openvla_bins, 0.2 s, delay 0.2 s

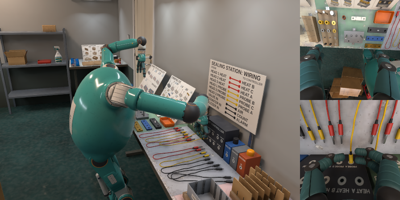R 313 221 1375, 6 95 32, -33 -29 90, 21, tips 0 -20 129, 12 18 131, -12 18 131. L -63 -204 1725, -1 94 34, 31 33 -89, 126, tips 0 75 145, 12 -74 147, -12 -74 147. Base. Camera 733, 1 -94 -34

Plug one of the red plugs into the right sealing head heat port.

116 131 118 114 134 130 42 128 128 128 128 128 128 128 128 128 128 128 128 128 128 128 255 128 128 128 128 128 128 128 128 128 128 128 128
